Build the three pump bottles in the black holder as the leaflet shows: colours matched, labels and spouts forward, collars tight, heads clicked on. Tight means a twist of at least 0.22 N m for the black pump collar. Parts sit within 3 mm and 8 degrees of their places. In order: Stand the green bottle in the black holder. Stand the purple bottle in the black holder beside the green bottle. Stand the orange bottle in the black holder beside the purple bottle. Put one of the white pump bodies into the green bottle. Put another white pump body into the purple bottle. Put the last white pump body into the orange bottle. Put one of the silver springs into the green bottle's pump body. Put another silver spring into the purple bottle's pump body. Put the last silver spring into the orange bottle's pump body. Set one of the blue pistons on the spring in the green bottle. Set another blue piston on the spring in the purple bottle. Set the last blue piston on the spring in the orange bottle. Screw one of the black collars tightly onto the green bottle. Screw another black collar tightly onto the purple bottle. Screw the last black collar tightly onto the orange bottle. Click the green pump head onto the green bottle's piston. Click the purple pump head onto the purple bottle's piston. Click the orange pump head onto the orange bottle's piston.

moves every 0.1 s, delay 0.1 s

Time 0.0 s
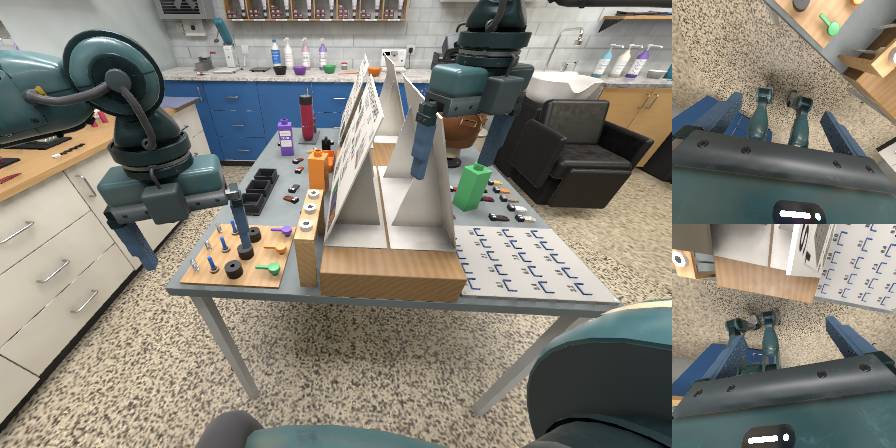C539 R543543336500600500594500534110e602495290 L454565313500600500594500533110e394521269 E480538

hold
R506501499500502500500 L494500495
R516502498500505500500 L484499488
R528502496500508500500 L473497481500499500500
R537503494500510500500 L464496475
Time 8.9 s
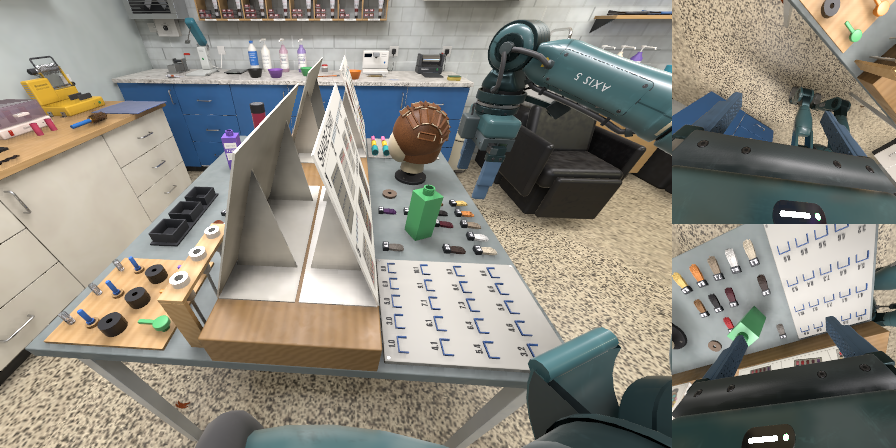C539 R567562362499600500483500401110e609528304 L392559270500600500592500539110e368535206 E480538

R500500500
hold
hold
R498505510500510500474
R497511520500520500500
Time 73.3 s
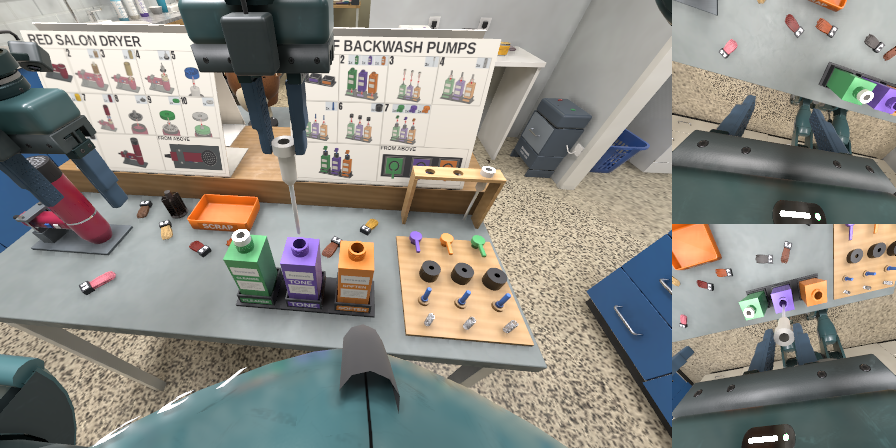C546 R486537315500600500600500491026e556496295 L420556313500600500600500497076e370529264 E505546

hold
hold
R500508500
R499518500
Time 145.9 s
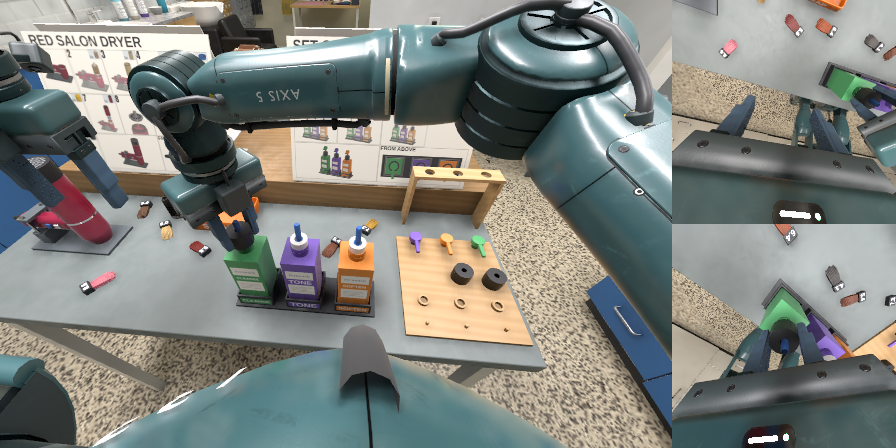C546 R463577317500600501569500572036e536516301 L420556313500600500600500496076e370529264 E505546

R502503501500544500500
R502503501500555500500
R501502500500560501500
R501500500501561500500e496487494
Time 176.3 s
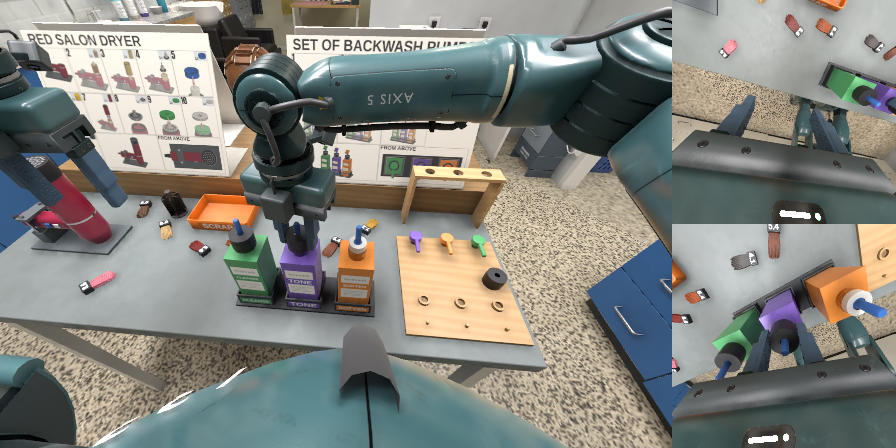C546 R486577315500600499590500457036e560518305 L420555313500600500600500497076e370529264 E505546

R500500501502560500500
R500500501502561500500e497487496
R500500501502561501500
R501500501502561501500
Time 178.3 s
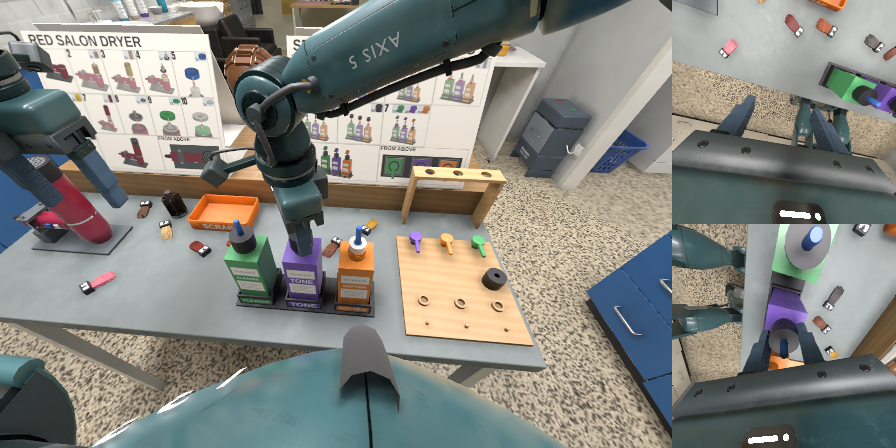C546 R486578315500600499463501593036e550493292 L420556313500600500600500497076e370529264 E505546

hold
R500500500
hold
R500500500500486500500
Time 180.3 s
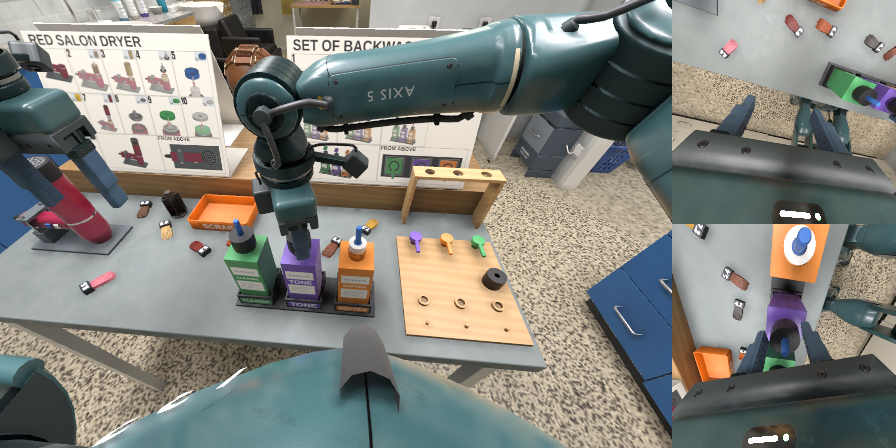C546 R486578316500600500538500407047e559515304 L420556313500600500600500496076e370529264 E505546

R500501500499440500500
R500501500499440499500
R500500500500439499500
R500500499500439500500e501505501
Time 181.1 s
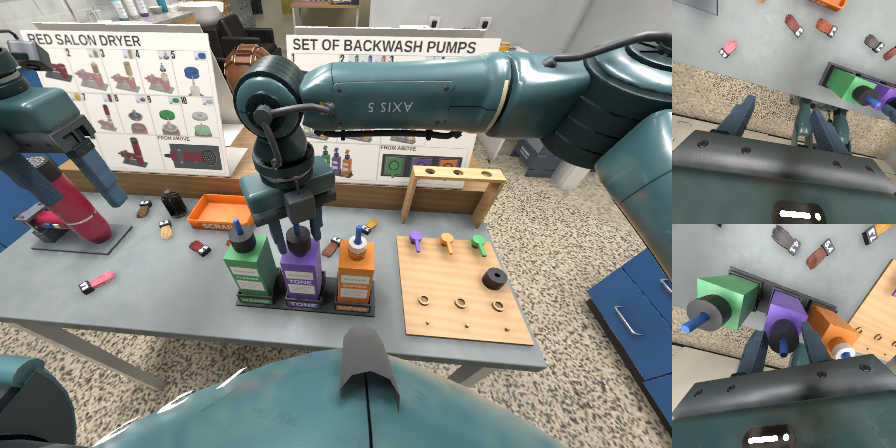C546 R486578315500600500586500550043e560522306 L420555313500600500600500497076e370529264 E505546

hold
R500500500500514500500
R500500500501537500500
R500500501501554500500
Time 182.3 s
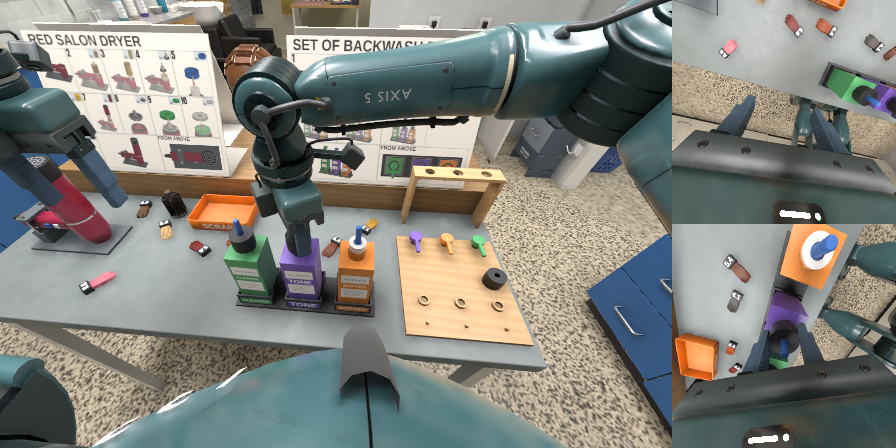C546 R486578315500600499534499406036e559515304 L420556313500600500600500496076e370529264 E505546

R500500502502561500500
R500500502503561500500
R501500502503561500500
R501500502503561499500
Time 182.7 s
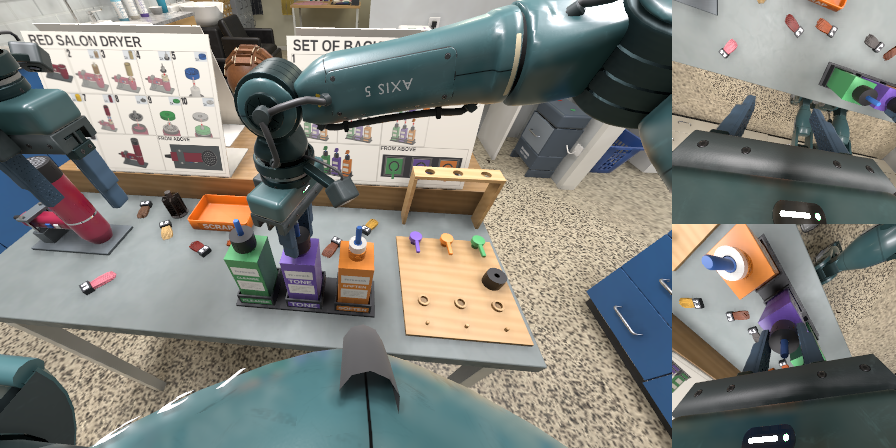C546 R486578315500600498448498414036e558510302 L420556313500600500600500497076e370529264 E505546

R502500502502560499500e493482491
R502500502502560499500
R502500502502561499500
R501500502502561499500
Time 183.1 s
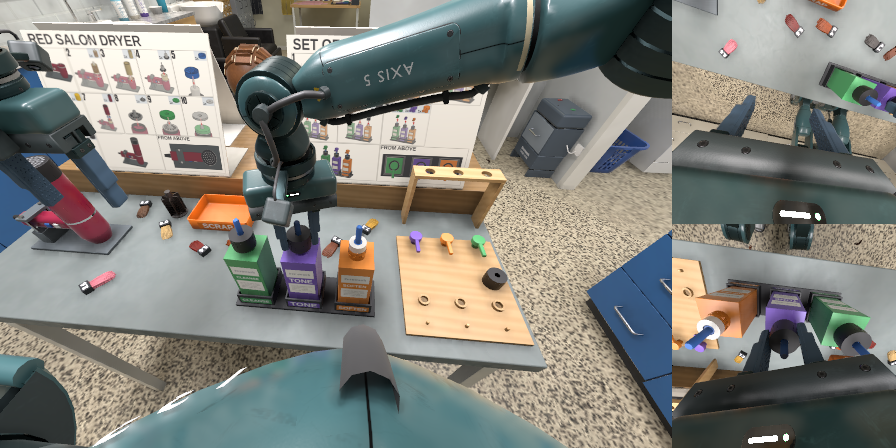C546 R486578315499600499401499487036e556503299 L420555313500600500600500497076e370529264 E505546

R501500501502560499500
R501500501502560499500
R501500501502561500500
R501500502501548500500
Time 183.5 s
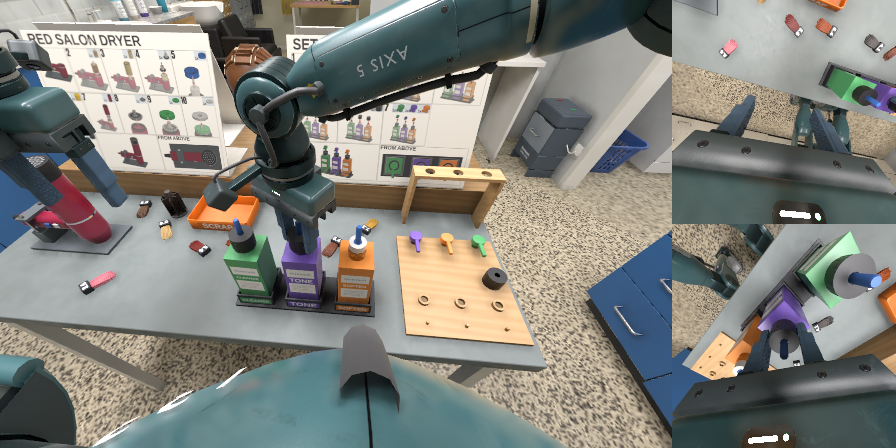C546 R486578315500600499427500569036e553497295 L420555313500600500600500497076e370529264 E505546

R501500502501523500500
hold
R500500501502501500500
hold
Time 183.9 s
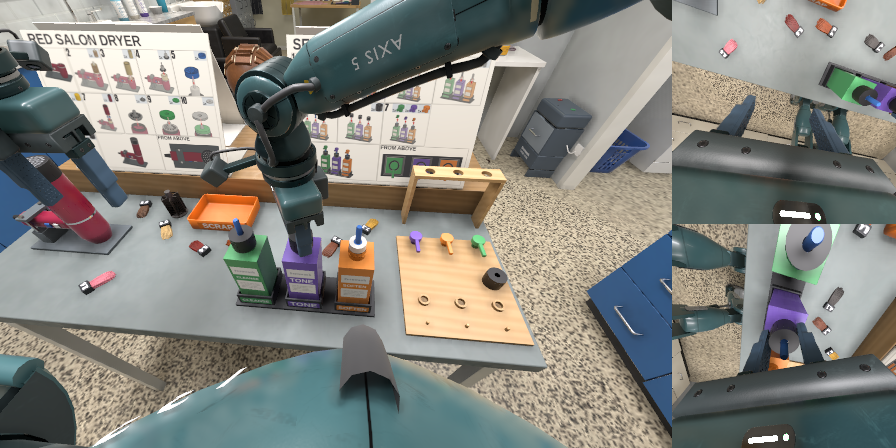C546 R486578315500600499463501593036e551494293 L420555313500600500600500497076e370529264 E505546

hold
hold
R500500502501499500511
hold
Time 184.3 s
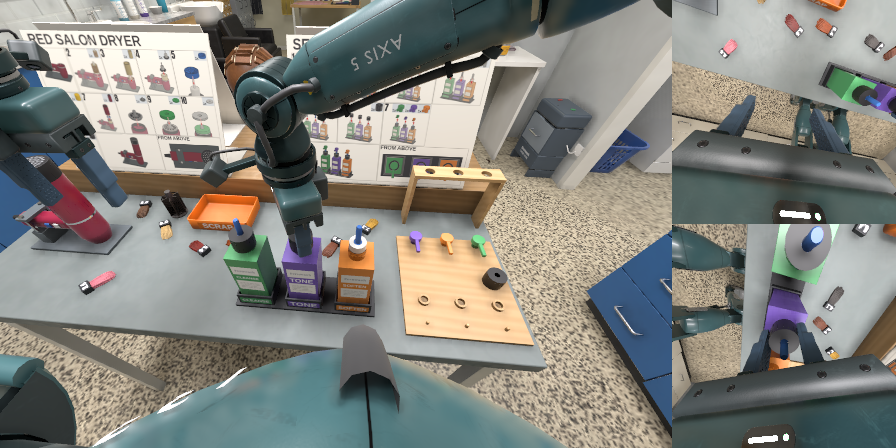C546 R486578315500600499464501593036e550493293 L420555313500600500600500496076e370529264 E505546

hold
hold
R500500499500486500500
R500500499500463499500
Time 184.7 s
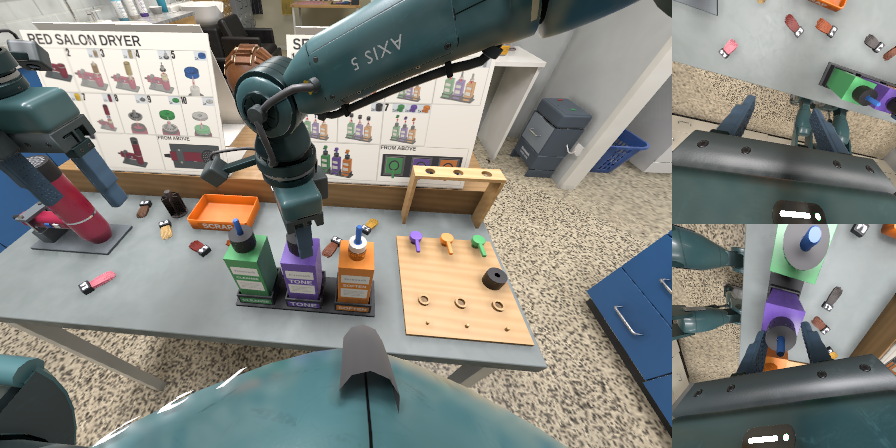C546 R486578316500600500461500592047e550493292 L420555313500600500600500497076e370529264 E505546

R500501500500446499500
R499501500499440500500
R499500500499440500500e508514510
R500500500499440500500
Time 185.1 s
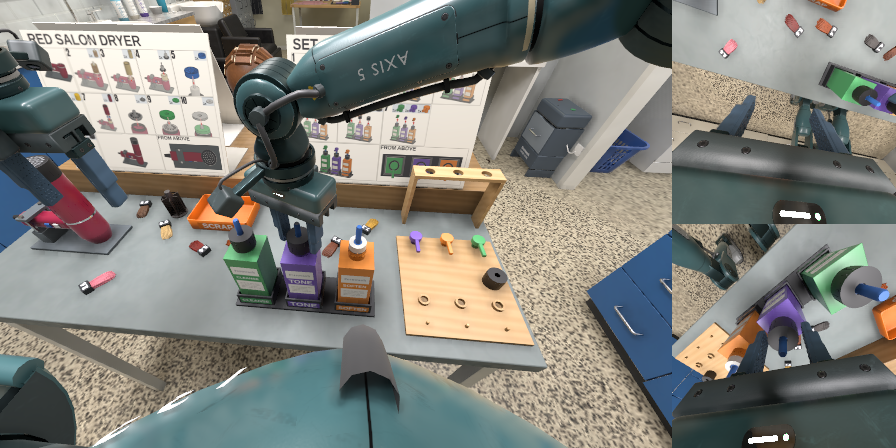C546 R486578316500600500408500538047e554499296 L420555313500600500600500497076e370529264 E505546

R500500499499439499500
R500500499499439499500
R499500500499440500500
R499500500499440500500
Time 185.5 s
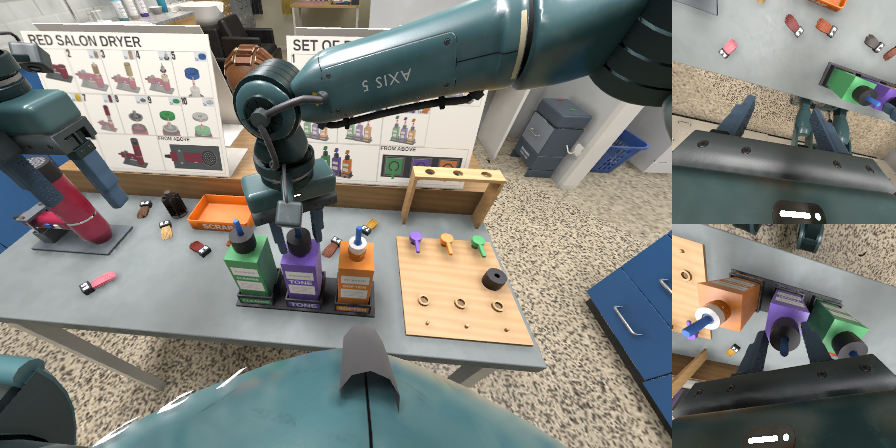C546 R486579316500600500412500452047e557506300 L420556313500600500600500496076e370529264 E505546

R500500500499440500500
R500500499499440500500e503511504
R500501499499439500500
R500500500500439500500
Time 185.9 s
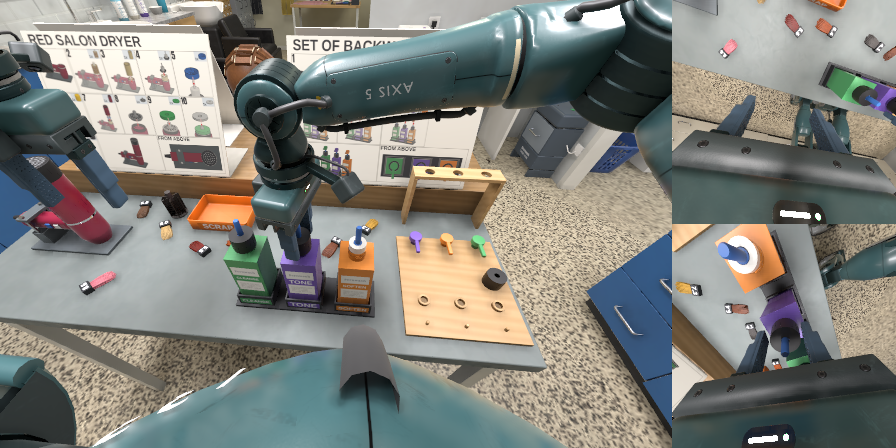C546 R486578315500600500482500402047e558512303 L420556313500600500600500497076e370529264 E505546

R500500500500439500500
R499500500499440499500
R499500500499440499500
R499500500499440500500
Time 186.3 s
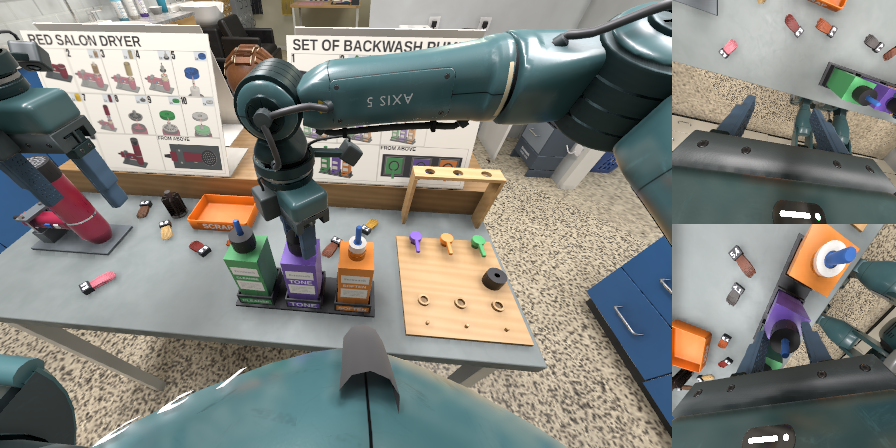C546 R486578316500600500565500424047e559517304 L420556313500600500600500497076e370529264 E505546

R500501500499439500500e501507502
R500500499499439499500
R500500500500439499500
R500500500500440500500
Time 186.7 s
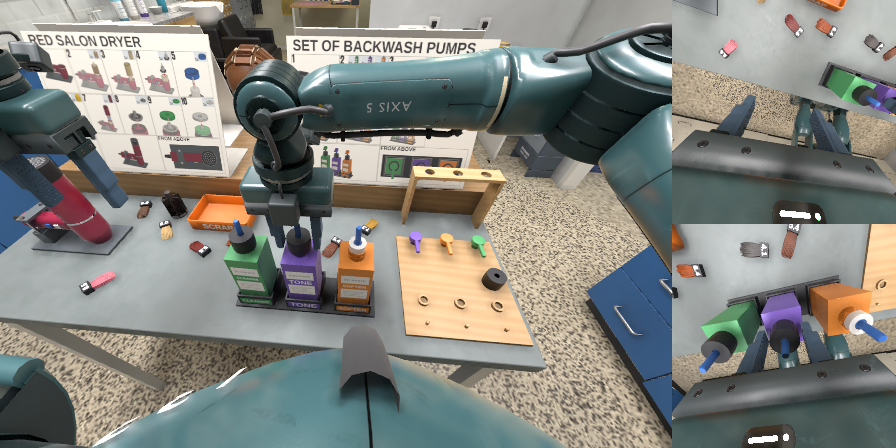C546 R486579316500600500600500504047e560521305 L420556313500600500600500496076e370529264 E505546

R500500500499454500473
R500500500499477499500
R499500500500493500500
hold
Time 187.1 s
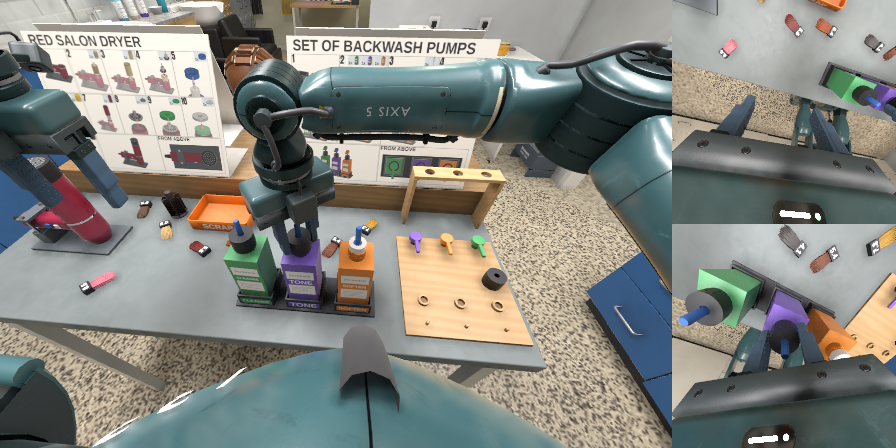C546 R486579316500600500584500555036e560524306 L420556313500600500600500497076e370529264 E505546

R501500500500514500500
R500500500500538500500
R500500500501554500500
R500500500501559500500e500488497
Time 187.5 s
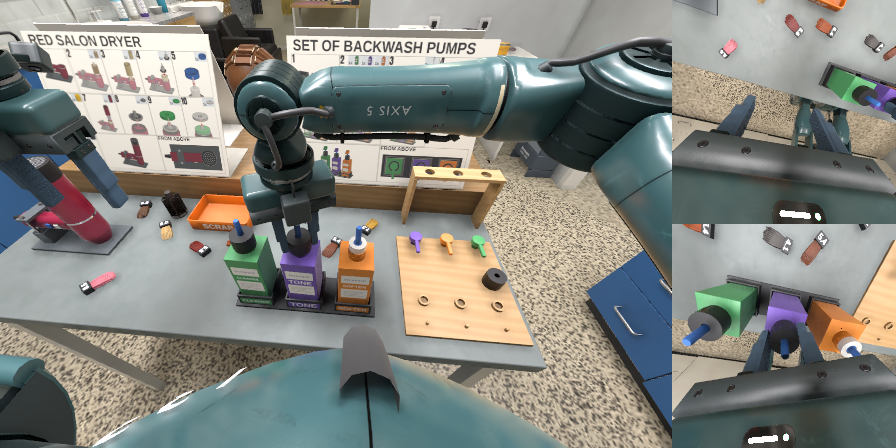C546 R486579315500600500597500522036e560523306 L420556313500600500600500497076e370529264 E505546

R500500501501560501500
R500500501501561501500
R500501500501561500500
R500500500502561500500
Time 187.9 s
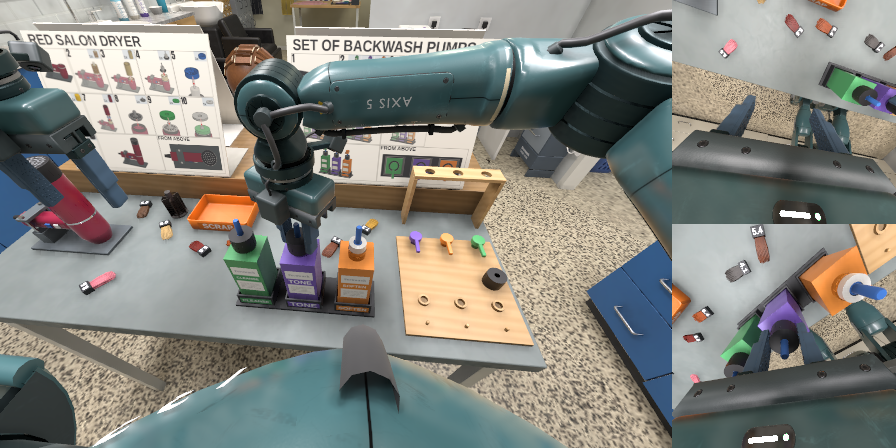C546 R486579315500600499579499439036e559519305 L420556313500600500600500497076e370529264 E505546

R500501501502560500500
R500501501502560501500e499487496
R500501501502560500500
R500501502502560500500
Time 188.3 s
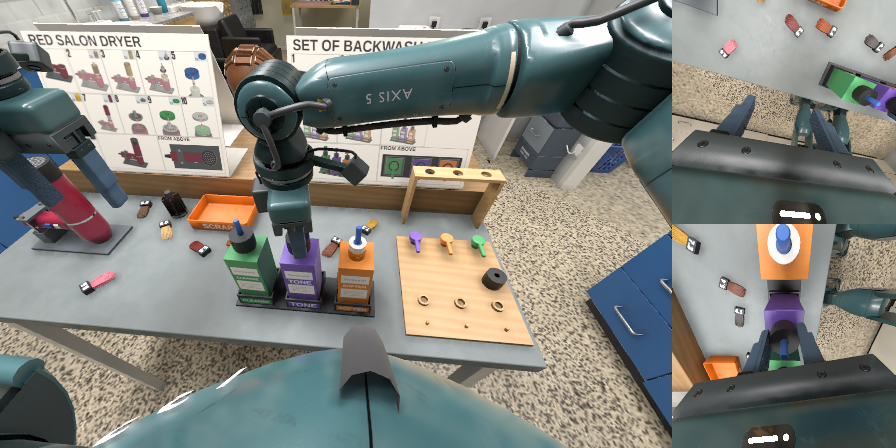C546 R486579315500600499502499400036e559515304 L420556313500600500600500496076e370529264 E505546

R500501502502560500500
R501501502503561500500
R501501502503561500500e495482492
R501501502502561499500
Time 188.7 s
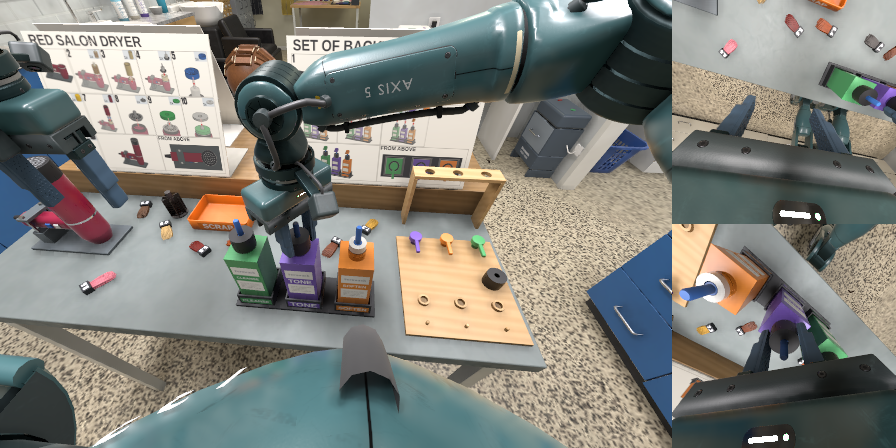C546 R486579315499600499424499435036e558510302 L420556313500600500600500496076e370529264 E505546

R501501503502560499500
R502501502502560499500
R502501502502560499500
R502501501501560499500
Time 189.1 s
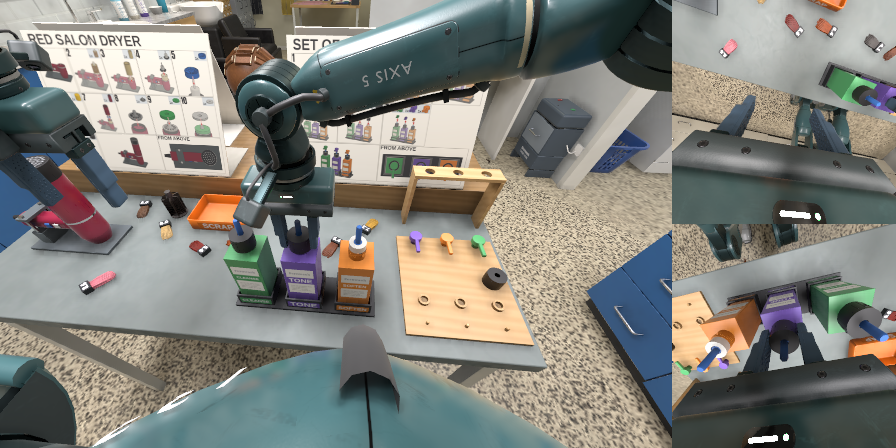C546 R486579315499600499402500519036e556503299 L420555313500600500600500497076e370529264 E505546

R501501501501561500500
R501501501502561500500e488480487
R500501502502547500500
R500500502501523500500
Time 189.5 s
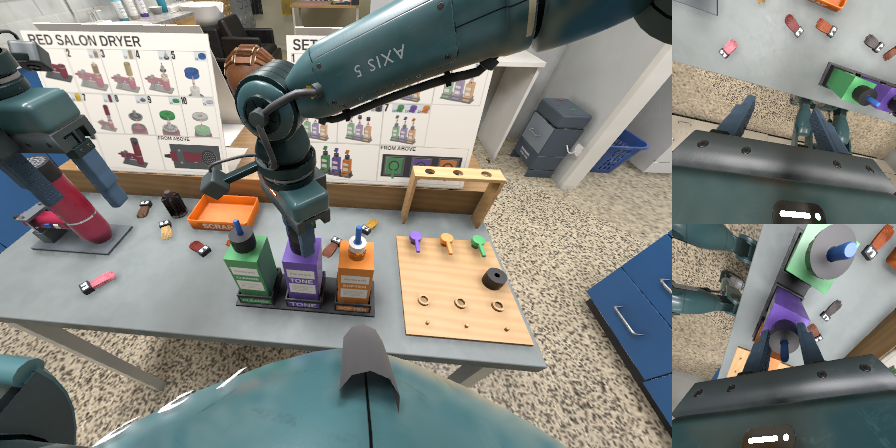C546 R486579315500600499451501587036e552496295 L420556313500600500600500496076e370529264 E505546

hold
hold
R500500501502500500500
hold
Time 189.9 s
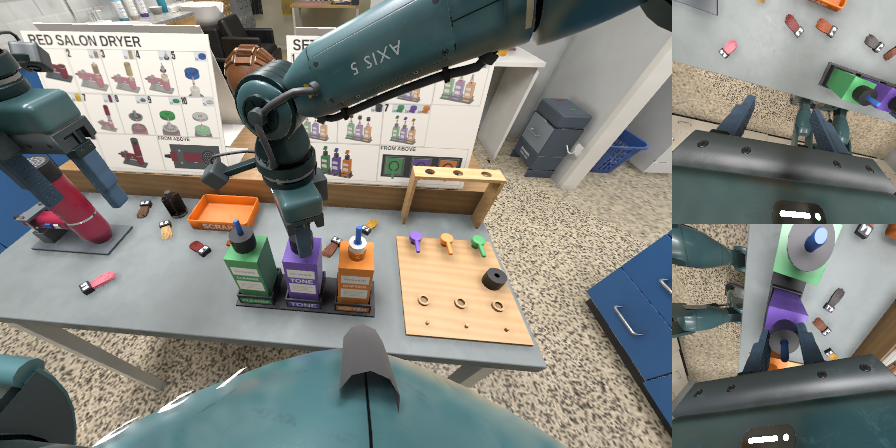C546 R486579315500600499462501592036e551495293 L420556313500600500600500496076e370529264 E505546

hold
hold
R500500502501500500511
hold
hold
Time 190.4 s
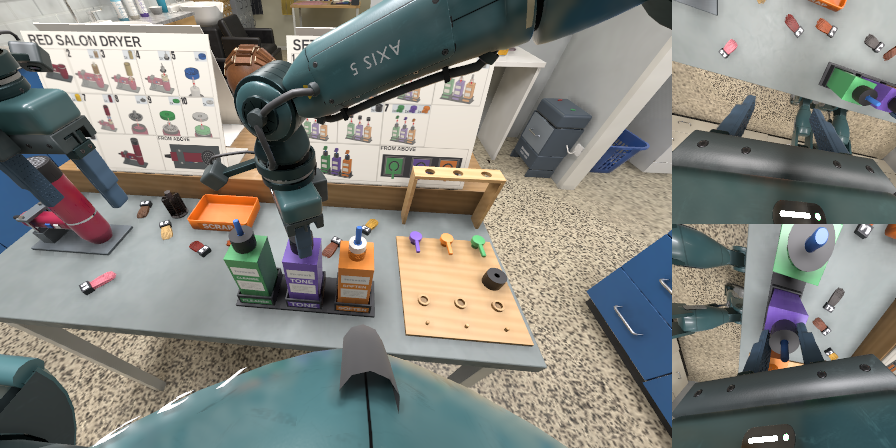C546 R486579315500600499462501592037e550494293 L420556313500600500600500497076e370529264 E505546

R500500500501499500500
R500500500500486500500
R500500500500462500500
R500501499499446500500
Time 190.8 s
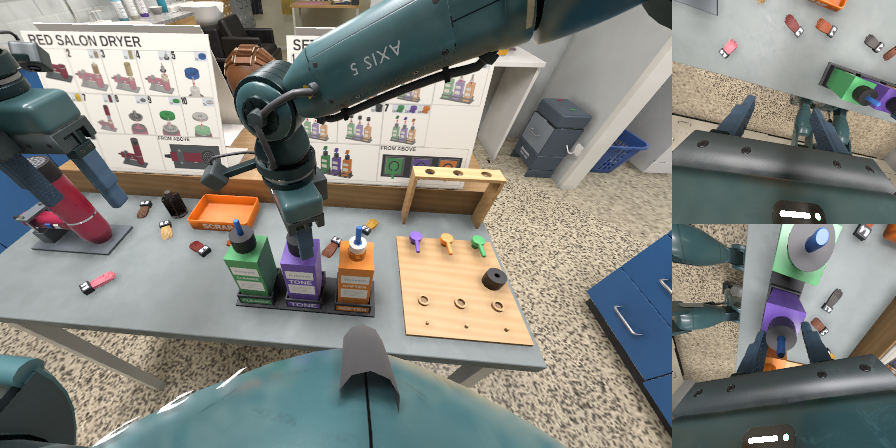C546 R486579316500600500455500589047e551495294 L420556313500600500600500497076e370529264 E505546

R500501499499440500500
R499500500499439500500
R499500500500439499500
R500500500500440499500
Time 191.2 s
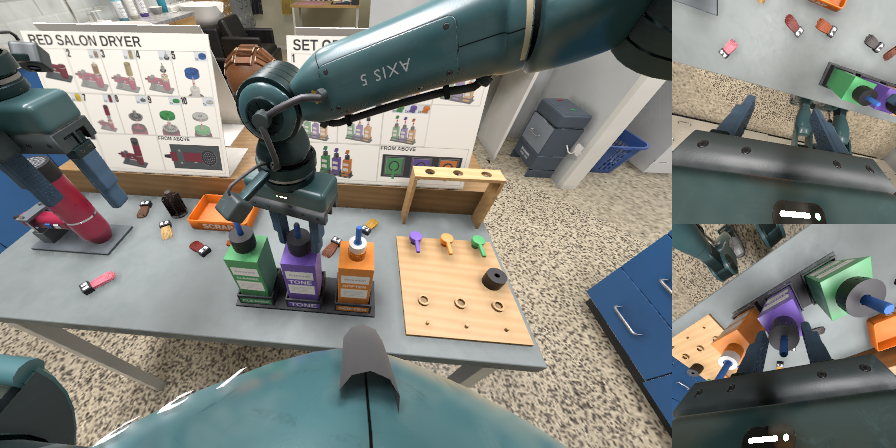C546 R486579316500600500403500525047e555502298 L420556313500600500600500496076e370529264 E505546

R500500499499440500500
R500500499499439500500
R499501500499439499500e503512505
R499501500499439499500
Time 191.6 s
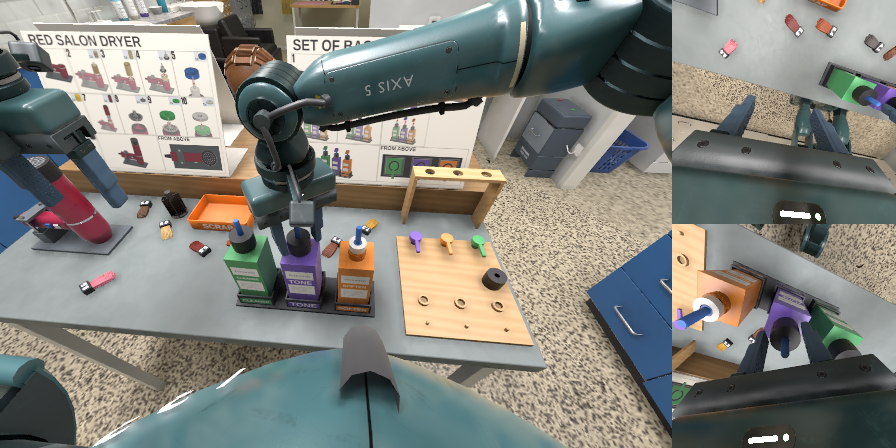C546 R486579315500600500419500441047e558509301 L420556313500600500600500497076e370529264 E505546

R500500500499439500500
R500500499499439500500
R500500500499440500500
R500500500499440499500
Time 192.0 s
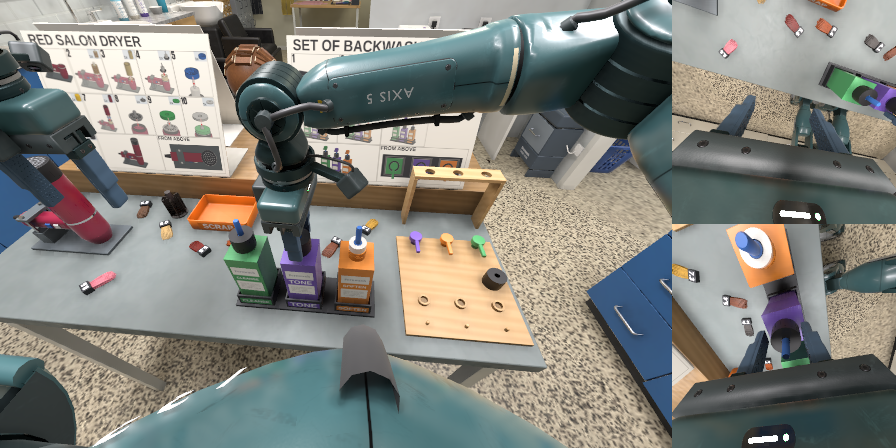C546 R486579316500600500496500400047e559514303 L420556313500600500600500497076e370529264 E505546

R500500500499439500500e501507502
R499500500499439500500
R499500499500439500500
R500500499500440499500
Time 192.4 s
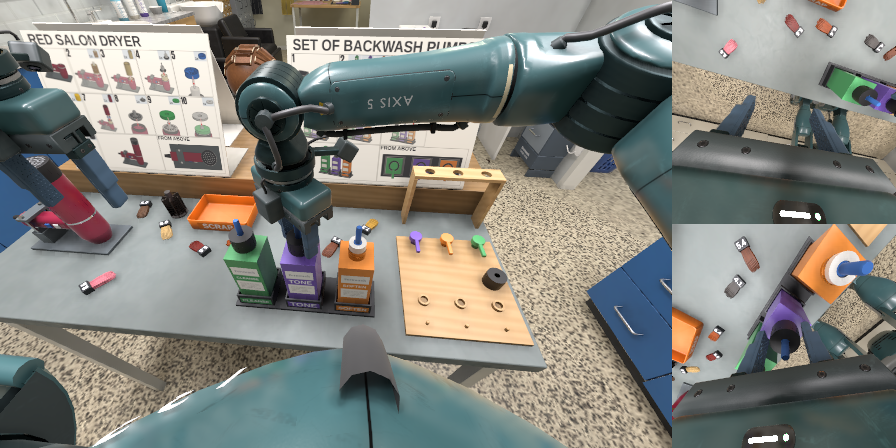C546 R486579316500600500576500435047e560518305 L420556313500600500600500497076e370529264 E505546

R500500500499439499500
R500500500499453499473
R500500500500477500500
R500500500500494500500
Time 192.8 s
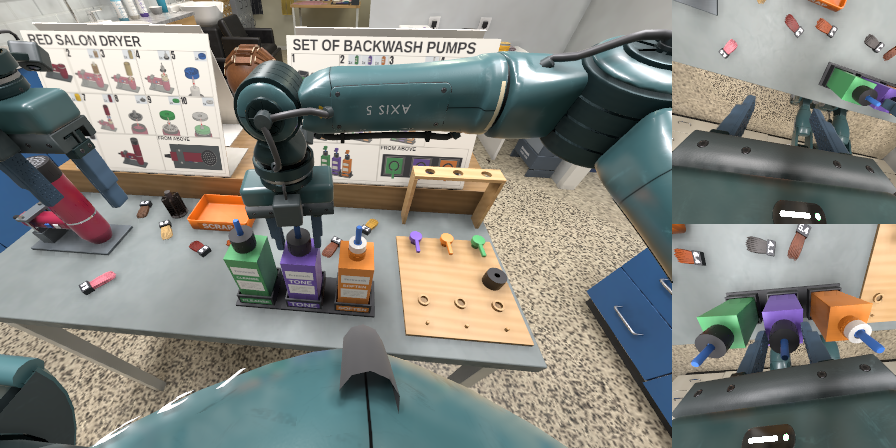C546 R486579316500600500599500511043e560522306 L420556313500600500600500497076e370529264 E505546

hold
R500501500500500500500
hold
R500501500500513500500
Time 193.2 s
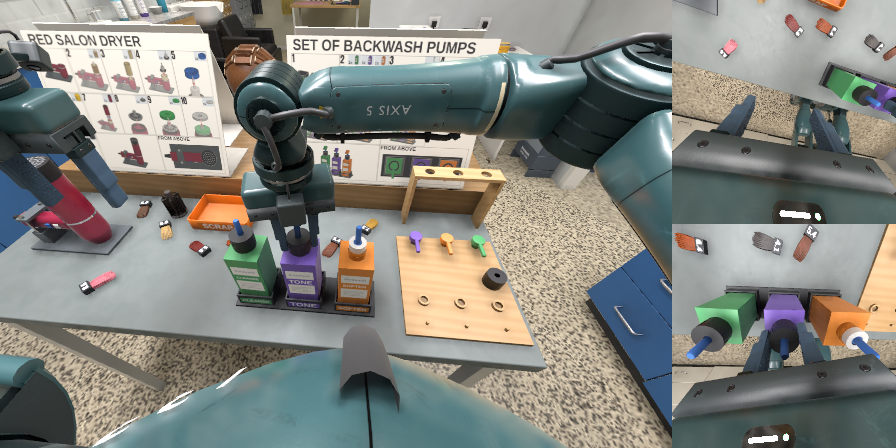C546 R486579316500600500599500517036e560522306 L420556313500600500600500497076e370529264 E505546

R500501501500537500500
R500501500501554500500
R500501500501559501500e500488497
R500501501501559501500
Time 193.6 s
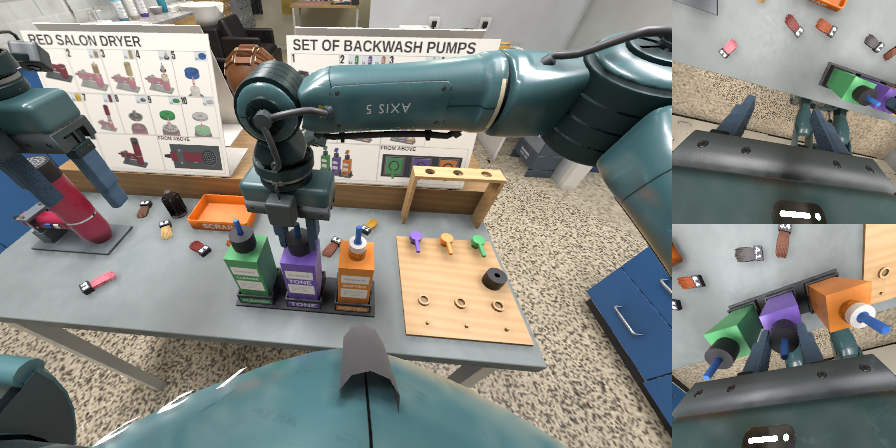C546 R486579315501600500596499471036e560521305 L420556313500600500600500496076e370529264 E505546

R500501501501560501500
R500501501502560500500
R500501501502560500500
R500501502502559500500
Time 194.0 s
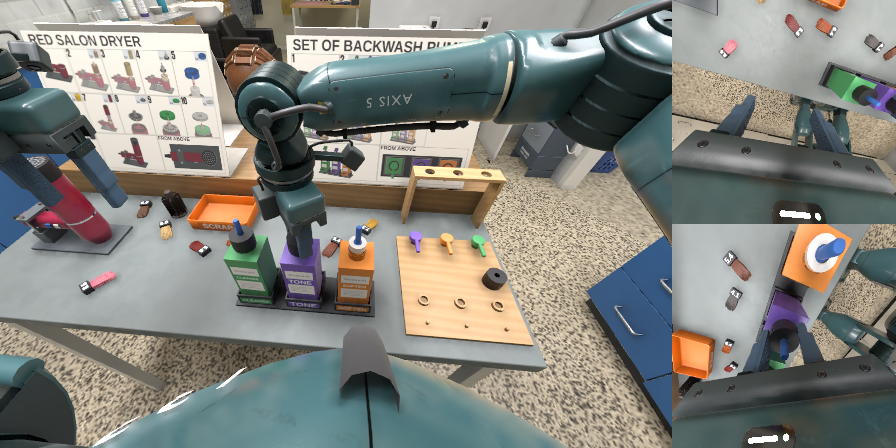C546 R486579315500600499549499413036e559516304 L420556313500600500600500497076e370529264 E505546

R500501502503560500500
R500501502503560500500e497484494
R500501502503560500500
R501501502502560500500
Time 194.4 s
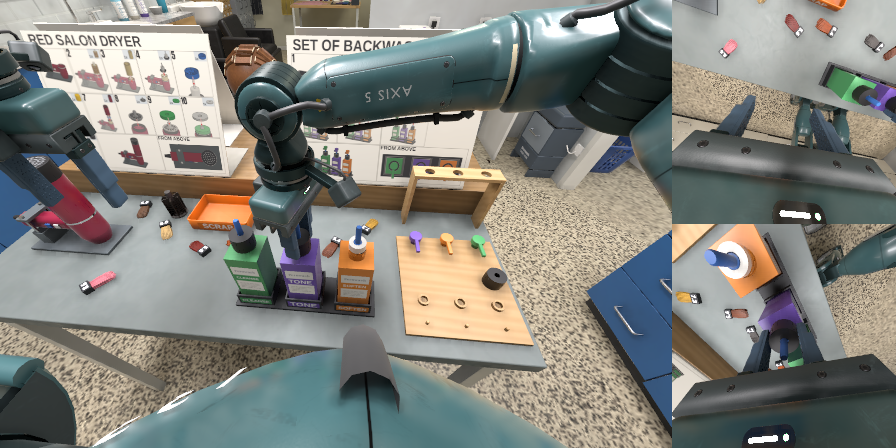C546 R486579315500600499454499411036e558512303 L420556313500600500600500497076e370529264 E505546

R501501503502560499500
R501501503502560499500
R501501502502559499500
R502501501502559499500e491480490
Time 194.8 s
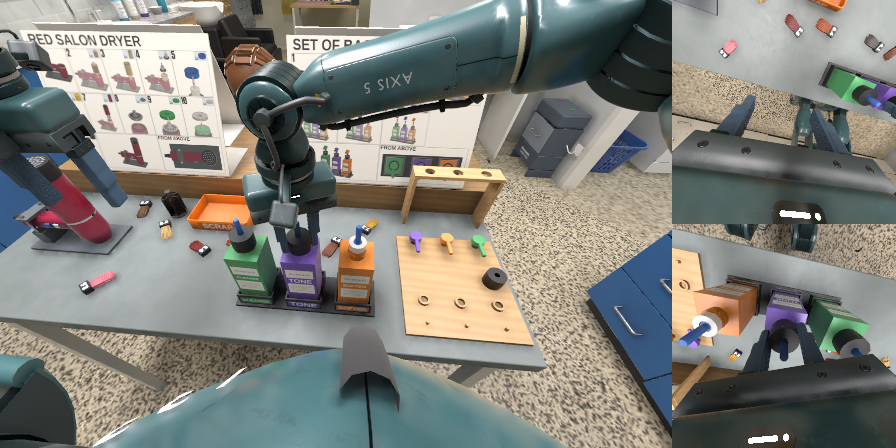C546 R486579315499600498405499469036e557506300 L420555313500600500600500497076e370529264 E505546

R502501501502560499500
R501501502501557499500
R501501502501551499500
R501501501501541499500
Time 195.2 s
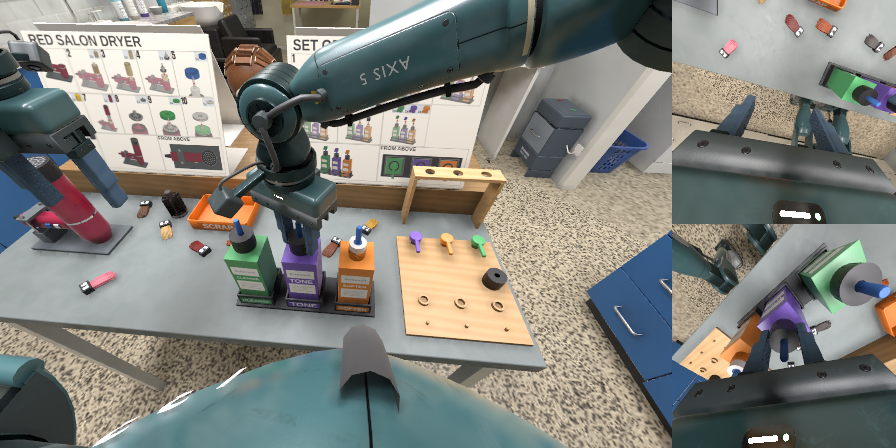C546 R486579315499600499421500561036e554499297 L420556313500600500600500497076e370529264 E505546

R501501501502531500500
R501501502501523500500
R501501501501516500500
R500501501501510500500
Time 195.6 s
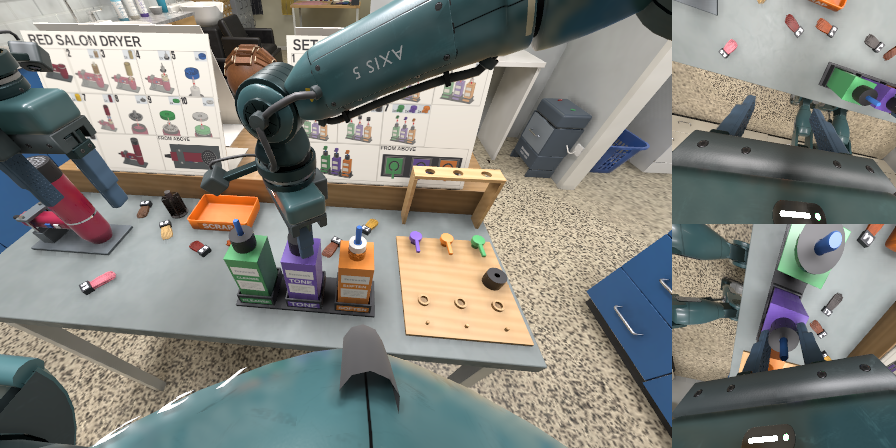C546 R486579315500600500457500590036e551495294 L420556313500600500600500496076e370529264 E505546

hold
hold
R500500500500500500500
hold
hold
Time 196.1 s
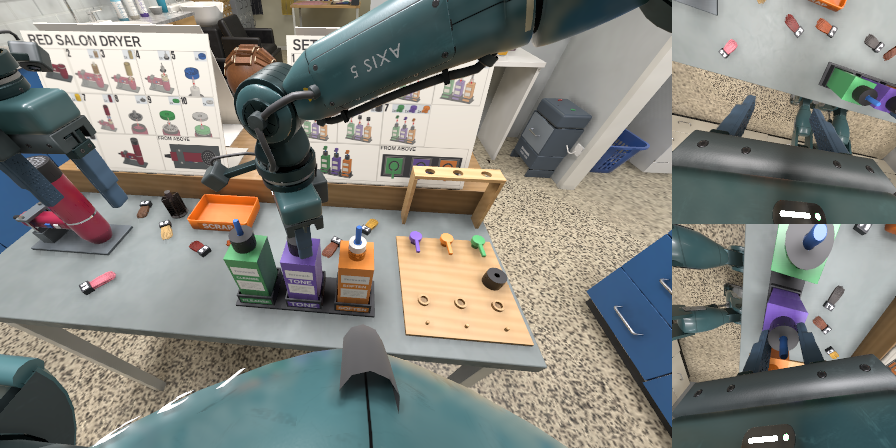C546 R486579315501600500464500593036e551495293 L420556313500600500600500497076e370529264 E505546

hold
R500500500500500500514
hold
hold
hold
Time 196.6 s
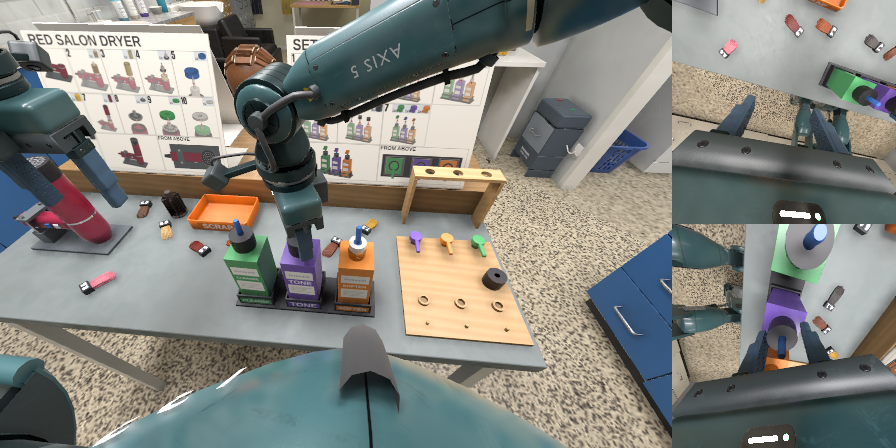C546 R486579315501600500463500593049e551495293 L420556313500600500600500497076e370529264 E505546

R500499500
R499490501500501501500
R499477501
R503466501500497500503
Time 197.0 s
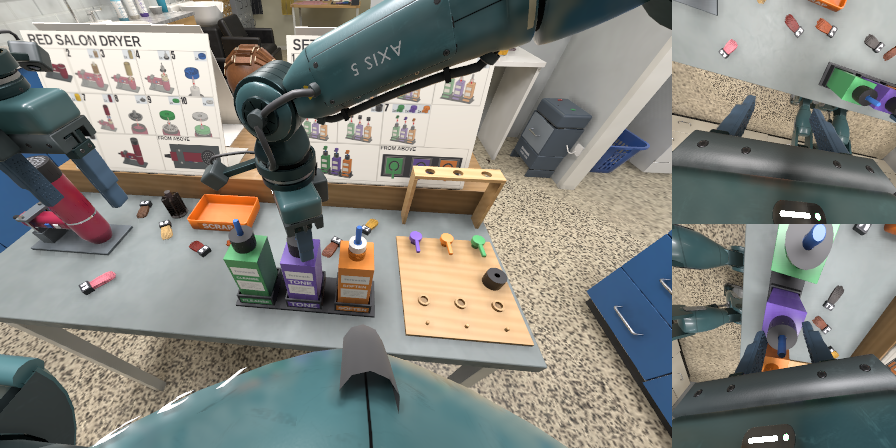C546 R486579315501600500464500593050e551494293 L420556313500600500600500497076e370529264 E505546

R508462500500490500500
R521468501500476500500
R535480502499461499500
R542488502499453499500
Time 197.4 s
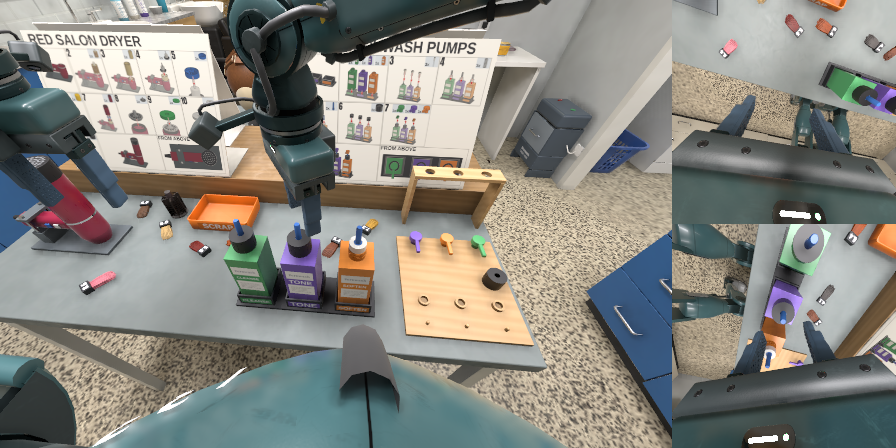C546 R490563316500600501449499586053e558490290 L420556313500600500600500497076e371529264 E505546

R542491502499451500500
R541495501499450500500
R541500502499450499500
R539507502499450499500
